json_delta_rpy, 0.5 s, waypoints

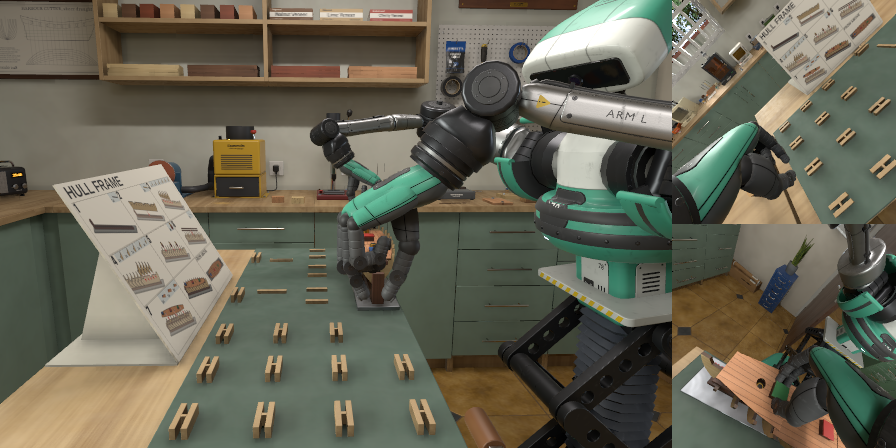R 424 -339 141, 2 -2 -100, -100 6 -2, 20, tips 15 28 124, 23 63 125, 6 63 125, -10 43 56, -22 42 51. L 512 323 173, 0 0 -100, -98 22 0, 4, tips 16 -33 124, 16 -60 125, 7 -44 74, -10 -40 66, -21 -39 59. Base. Camera 597 786 335, -9 -98 -19, -100 9 1

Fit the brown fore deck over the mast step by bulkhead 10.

{"right": {"position": {"x": 2.6, "y": 2.9, "z": -12.0}, "rotation": {"roll": -0.8, "pitch": 2.1, "yaw": 1.0}, "grip": 0.05, "thumb": {"thumb_x": 2.2, "thumb_y": 17.2, "thumb_z": -4.9}, "index": {"index_x": -1.5, "index_y": -10.5, "index_z": -3.6}, "middle": {"middle_x": -0.1, "middle_y": -7.6, "middle_z": -2.9}, "ring": {"ring_x": -0.1, "ring_y": 0.2, "ring_z": -0.4}, "little": {"little_x": 0.7, "little_y": -0.9, "little_z": 0.8}}, "left": {"position": {"x": 0.0, "y": 0.2, "z": -0.1}, "thumb": {"thumb_x": -0.1, "thumb_y": -0.1, "thumb_z": 0.4}, "index": {"index_x": -0.3, "index_y": 0.1, "index_z": -0.1}, "middle": {"middle_x": 0.0, "middle_y": 0.0, "middle_z": 0.1}, "ring": {"ring_x": 0.0, "ring_y": 0.1, "ring_z": -0.1}, "little": {"little_x": 0.2, "little_y": 0.0, "little_z": 0.1}}, "base": {"forward": 0.0, "left": 0.1, "turn_left": 0.0}}
